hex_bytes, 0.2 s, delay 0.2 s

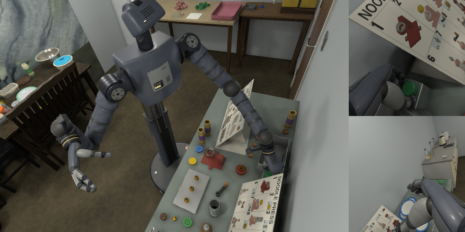R -337 579 308, 87 44 -21, -23 -1 -97, 96, tips 15 -12 123, 21 106 124, 4 106 125, -13 107 122, -28 104 102. L 339 1071 474, 0 100 0, -36 0 93, 21, tips 16 -22 125, 15 -73 125, 6 -43 68, -9 -40 59, -22 -39 54. Base. Camera 1963, -12 74 66, 99 15 0

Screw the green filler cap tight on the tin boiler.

8008008008008008000008008008008008008008008008008008008008008008007FA7FE7FE7F87FC3BAB797FE8278008008008008008008288008018187F8809820800800800
